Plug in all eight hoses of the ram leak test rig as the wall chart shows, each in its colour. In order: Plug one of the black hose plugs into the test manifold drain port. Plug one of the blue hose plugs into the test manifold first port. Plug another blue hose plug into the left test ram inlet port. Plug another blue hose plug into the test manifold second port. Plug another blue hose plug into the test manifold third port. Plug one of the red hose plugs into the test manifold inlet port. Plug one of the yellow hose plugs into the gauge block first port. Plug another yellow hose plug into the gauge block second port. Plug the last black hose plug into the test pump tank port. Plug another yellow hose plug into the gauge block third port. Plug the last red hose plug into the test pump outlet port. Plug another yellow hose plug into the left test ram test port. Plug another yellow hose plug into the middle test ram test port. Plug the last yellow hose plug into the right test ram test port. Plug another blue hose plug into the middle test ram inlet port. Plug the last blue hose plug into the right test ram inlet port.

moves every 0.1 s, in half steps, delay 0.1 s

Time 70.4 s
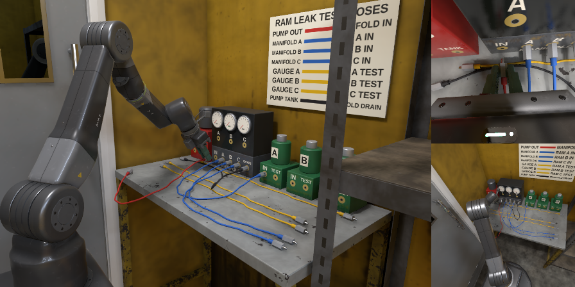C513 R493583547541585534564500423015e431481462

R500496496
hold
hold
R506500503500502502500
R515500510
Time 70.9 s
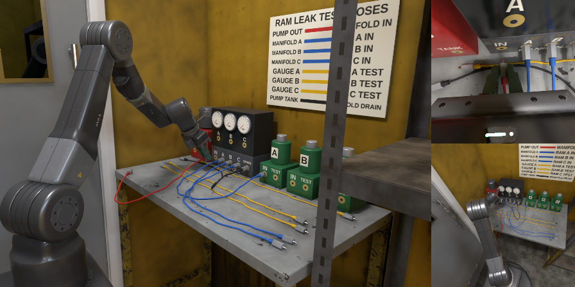C513 R493583547541585534564500423015e432481462

R518498512
R516498512
R516498512
R516498512
R518498512500500500500
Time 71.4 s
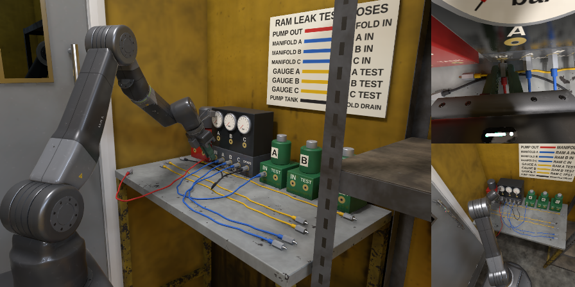C513 R497583551540585533564500423015e434484465

R518498514
R518498512
hold
hold
R504498501
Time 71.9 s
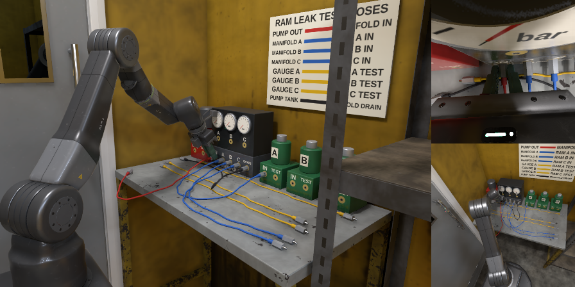C513 R498583552539586532564500423015e435485466

R497498494
R495498495
hold
hold
R500498496500500500514
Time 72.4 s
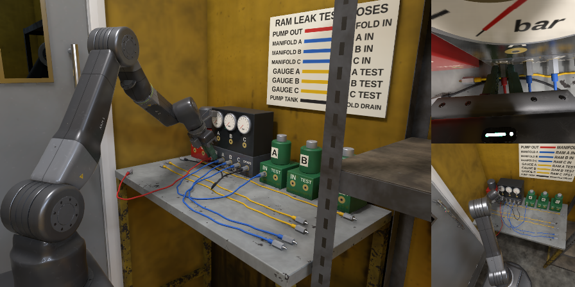C513 R498583552540585533564500423015e434484465

R502498498500500500510
hold
hold
hold
hold
hold
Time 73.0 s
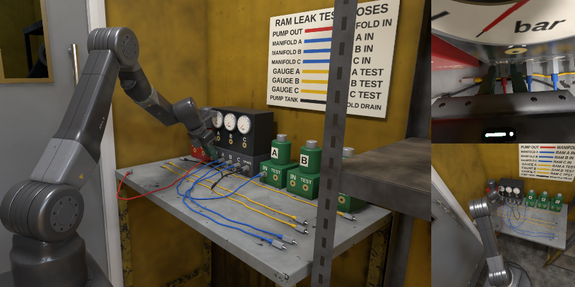C513 R498583552540585533564500423025e434484465

hold
R498492496
R493484493500498500500
R484474488500492500500
R478466487500486500494
R467466494500480500500
R458472505500472500484
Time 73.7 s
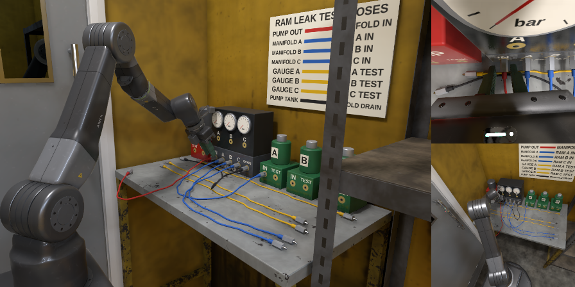C513 R495578550538585535568500427025e432481462

R450484518500468500500
R449494528500466500493
R452504536502466500500
R458510539502466500500
R467518540500466500500
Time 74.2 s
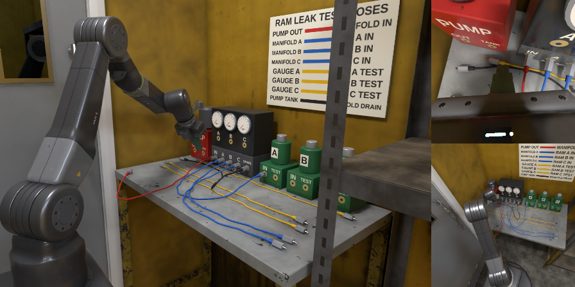C513 R483575556527585545586500449000e429479460

R475520541500466500500
R480522537502468500500
R484518532502472500500
R489514522500480502500
R494508513500488502500
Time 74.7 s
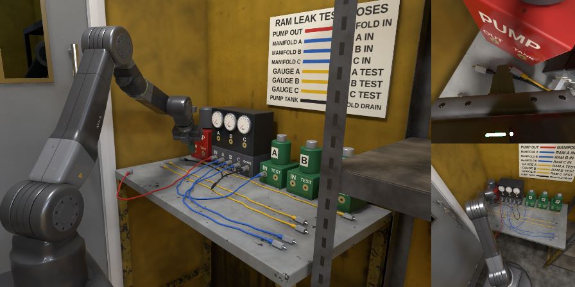C513 R476581567513585551597499476000e430484467

R497502504500494500500
hold
hold
hold
R502514504
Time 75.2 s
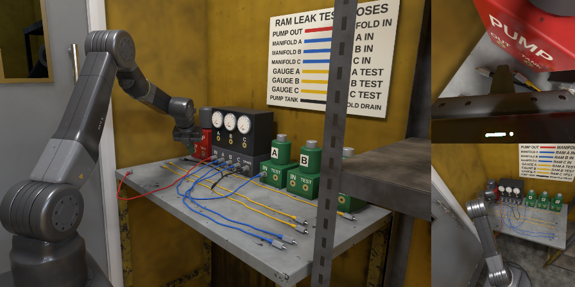C513 R475583569510585552598500482000e431486468

R505528511
R506534513
R501528508
R495516495502496500500
R490504483502492500500
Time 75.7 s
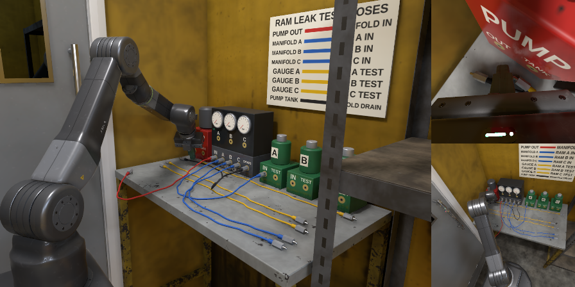C513 R476590572509585552599500483000e433489473

R489496473500490500500
R486498467500488500500
R486498465500486500500
R488496465500486500500
R490498469500486500500
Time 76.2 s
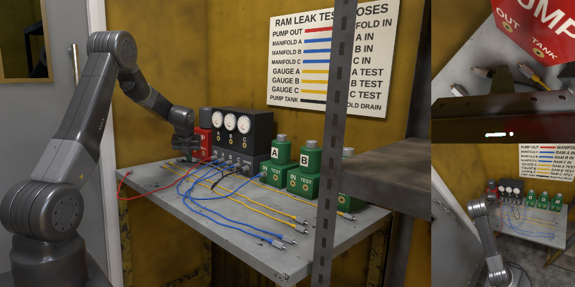C513 R473590565504585553600500493000e432486469

R493496475500488500514
R498490484500488498507
R503480492500486496516
R513470492501480492500
R525466491502472486528
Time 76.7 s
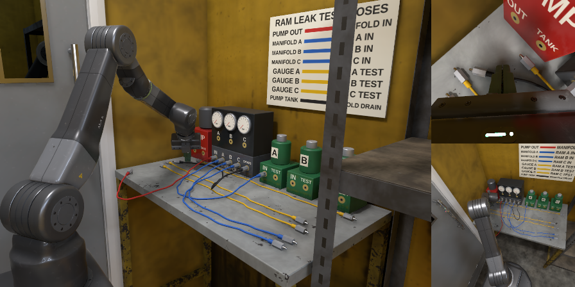C513 R473586560499585553600496508004e433483464

R537470487502468486500
R543478487502468486530
R537486489503474490500
R523488493503482494500
R511494495501492496500
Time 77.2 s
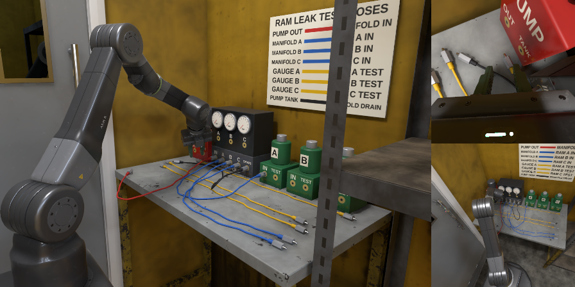C513 R482581558495584555593485532034e438483461

hold
R500498498
hold
R500498500
R499504508
R500514516500502500497
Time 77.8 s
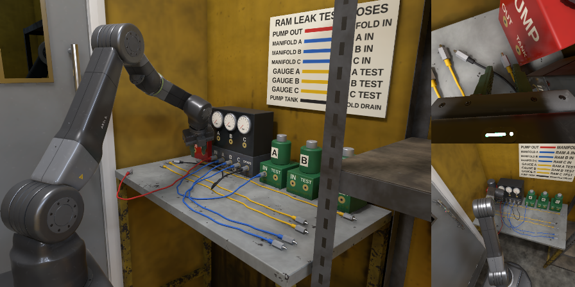C513 R482581559495584554593484533034e439483462

R501526522
R501532524500502500500
R500528516
R499520504
hold
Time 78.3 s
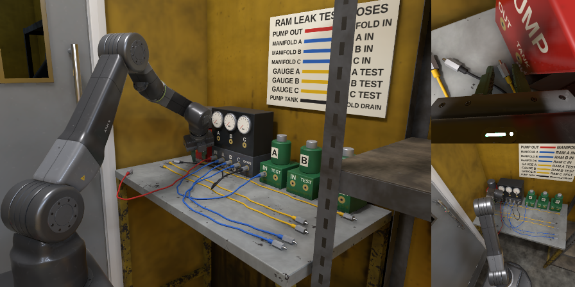C513 R483588564496584554593484532031e440487467

R500500498
R500498498
R500498498500500500469
hold
hold
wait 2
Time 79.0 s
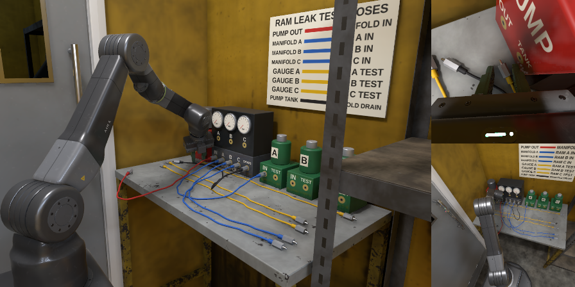C513 R483589564496584554593484532020e440488468

hold
hold
hold
R497494494
R493488493500504500500
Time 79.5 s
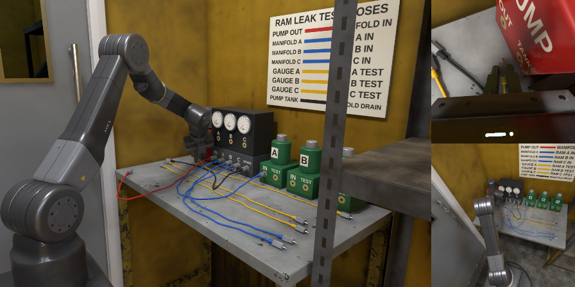C513 R483589564496584554593484532013e440488468

R488480487500510502500
R484476482500516504500
R481476476501524506500
R479478474501532506500
R481478474499536506500
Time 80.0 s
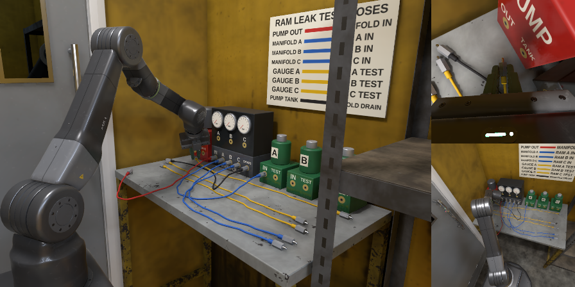C513 R479585560500584555597487520013e436483463

R483476476499536506500
R489472475501536506500
R491472473501536506500
R493470473501536506500
R495470474501538506500
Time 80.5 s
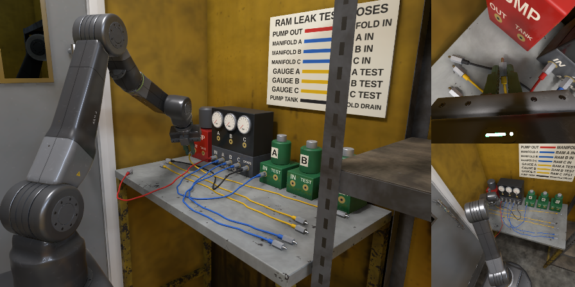C513 R475578554513584552599493487013e429477456

R501470474503538506500
R511468472503538506500
R517466474502536504500
R521464475502536502500
R527466475500538502500
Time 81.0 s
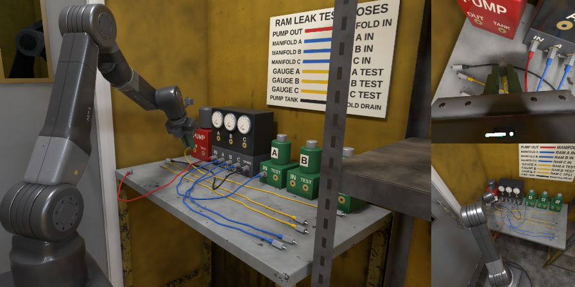C513 R477570547526584547589498455013e425473450

R535468476500538502500
R546472480502536502500
R555476487502532502500
R556484497500524500500
R549494506500516500500
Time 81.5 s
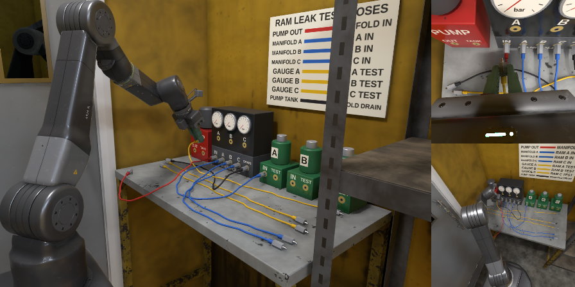C513 R487563542538584537570500428013e426472448

R535498508500508500500
R521500507
R508498503
hold
hold
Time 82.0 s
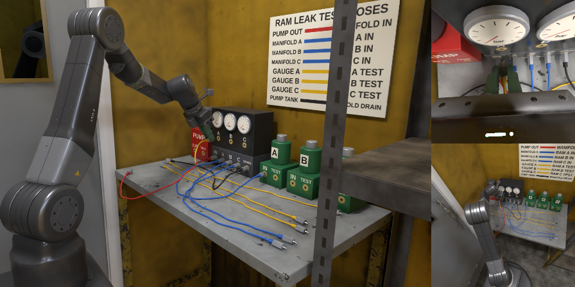C513 R496562544541585534564500423013e429475452

R504498503
R513498508
R518498512
R518498512502500498500
R516498512
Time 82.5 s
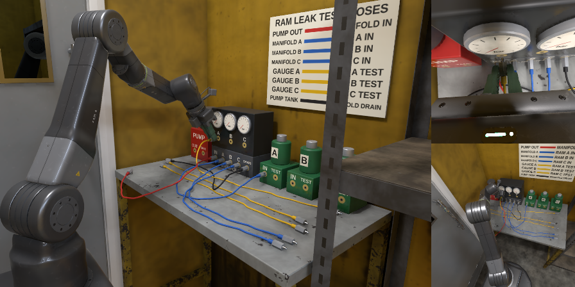C513 R499563547541584534564500423013e431477454

R516498512
R518498514
R520498514
R516498512
hold
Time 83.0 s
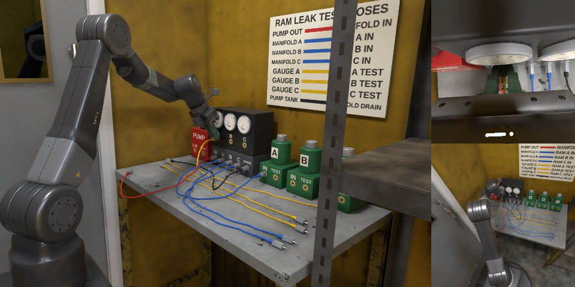C513 R500562548540585533564500423013e432478457

hold
hold
R504498501
R497498494
R495498495
R497498494
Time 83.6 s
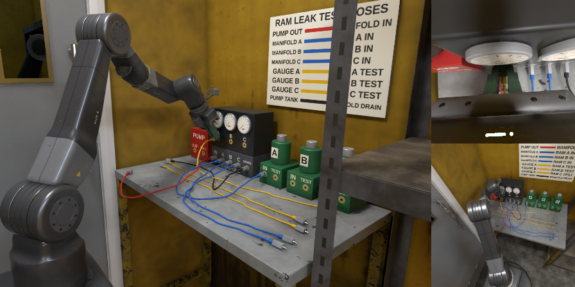C513 R501562548542584535564500423013e432477456

hold
hold
R500498496500502500514
R502498498500502500512
hold
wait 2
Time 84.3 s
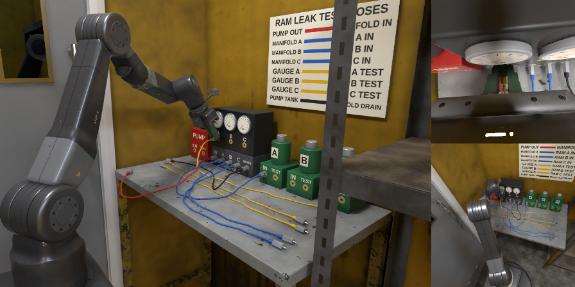C513 R500562548542584534564500423013e432478456

hold
hold
R496490497500498500500
R491484493500496500500
R484472486500492500500
R475466481498484500500
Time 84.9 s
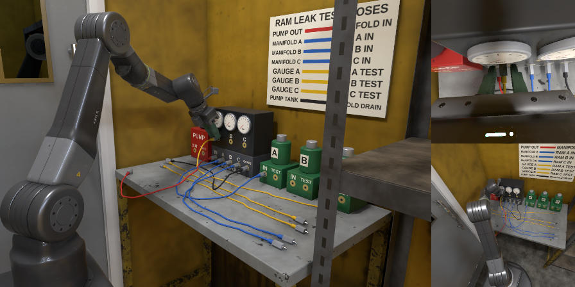C513 R500561548542584535565500424025e431477455

R461468479498474500500
R449480478498468498500
R435492482498464498500
R426504485498462498503
R420512486498462498500
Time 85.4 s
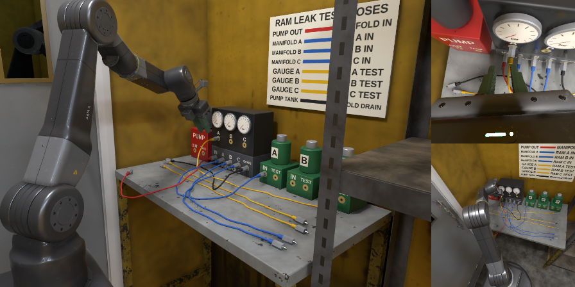C513 R488555544533584542581498442025e426471445

R422516487500462498500
R427514497500460498500
R436512508498460498500
R453510526498462498500
R470514538500462498500
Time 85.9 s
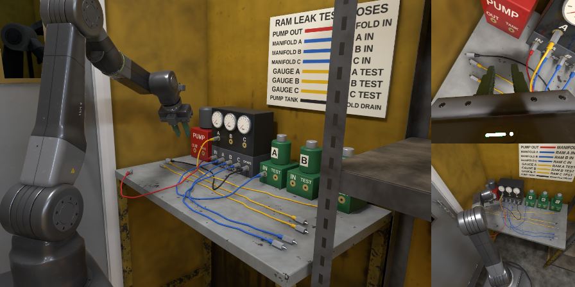C513 R469559543518584551596495474028e421468439

R479522539500462498500
R481530528500462498500
R478538517500462498500
R477546507500460498500
R474548503502460498500
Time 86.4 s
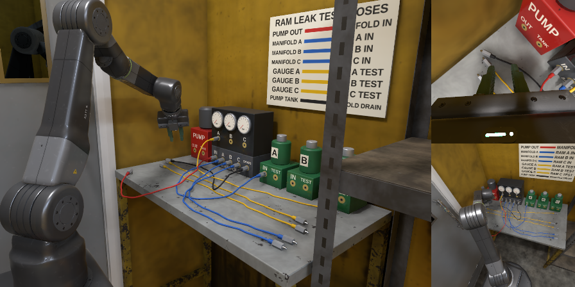C513 R462566552501585553599492509028e424472447

R474548503502462498500
R476544503502464498500
R478540503500468498500
R484528500500478498500
R490516499502486498500
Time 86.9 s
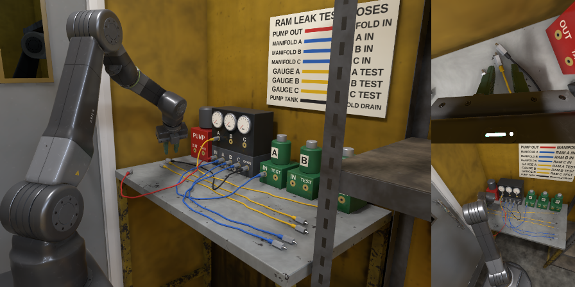C513 R455580554484584551589490544028e428477456

R494506497
R498502496500498500500
hold
hold
R498504502500498500500
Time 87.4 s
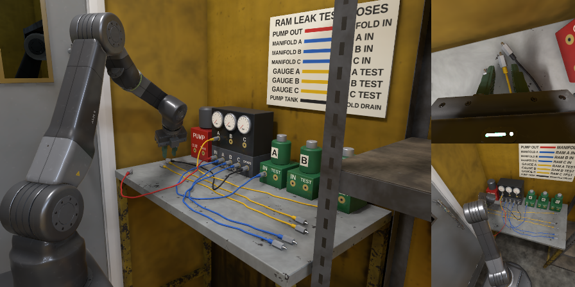C513 R454582554483584551587489548028e428477457

R497514508
R494528515500496500500
R492532517
R494528515500498500500
R495516511
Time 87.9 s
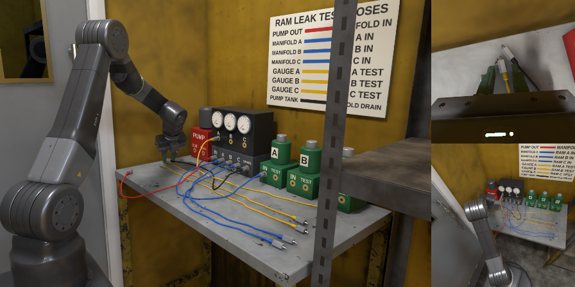C513 R453588557481585550586489550028e429480461

hold
R500500498
R500498496500500500472
hold
hold
hold
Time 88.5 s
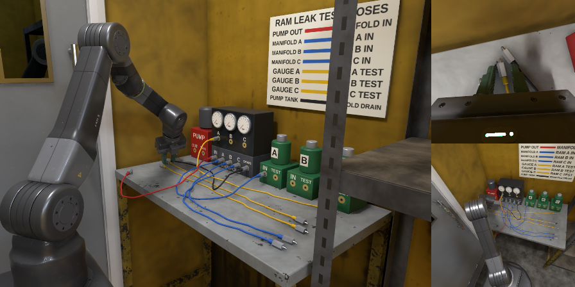C513 R452589558481585550586490550028e429482464

hold
hold
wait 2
R502490498
R503482496502504500500
R509466491500510502500
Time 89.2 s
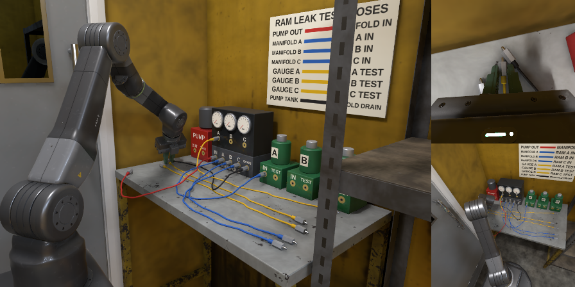C513 R453588558481585550586490550014e429481463

R514454486500516502500
R524444483500524500500
R530438478500532502500
R533436474498536502500
R537440471498536502500
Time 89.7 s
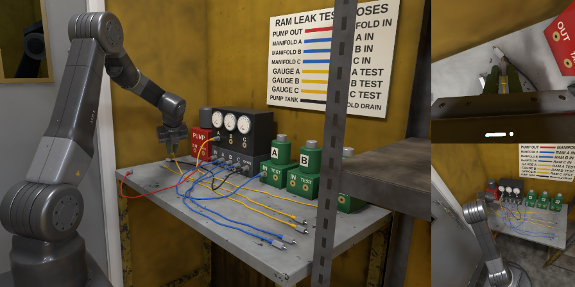C513 R458575554491584553595491530014e426475452

R541442469498536502500
R542444467500536502500
R544444464500536502500
R544446462500538502500
R546454462500538502500
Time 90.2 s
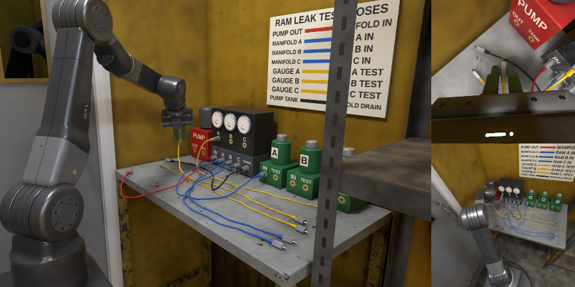C513 R468562547505585553600493501014e424470443

R550464464500536502500
R556480461500536502500
R560496460500536502500
R561506458500536502500
R564510460500538502500
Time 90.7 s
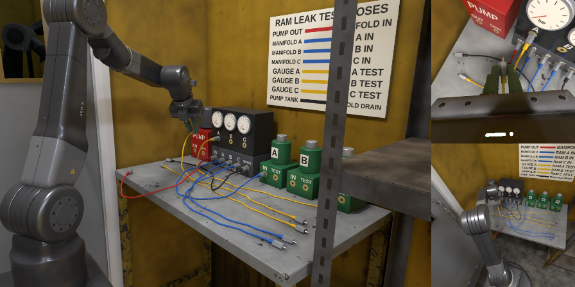C513 R484555536522585548593496464014e425468436

R564512460502538502500
R562514464502536502500
R557514475502536502500
R551518490500536502500
R543518505500530500500
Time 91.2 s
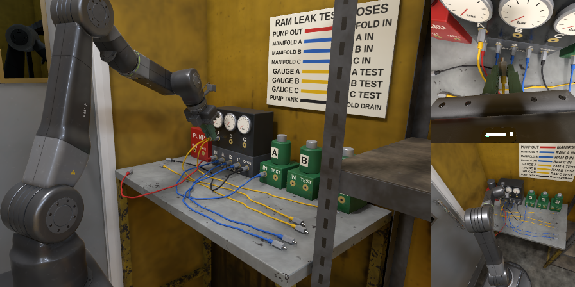C513 R500559527535585539575499434014e429470439

R532516514502524500500
R522510513502516500500
R513506508500508500500
hold
hold
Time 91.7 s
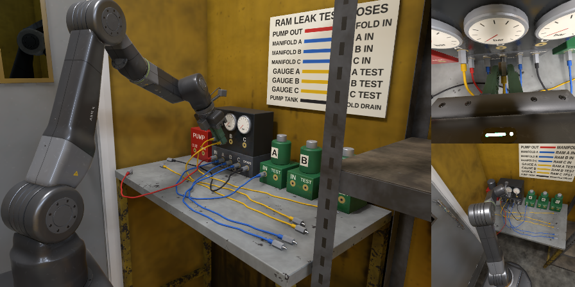C513 R507562530541585533564500423014e432472445

hold
hold
R504500503500500502500
R509500509499500504500
R514500512
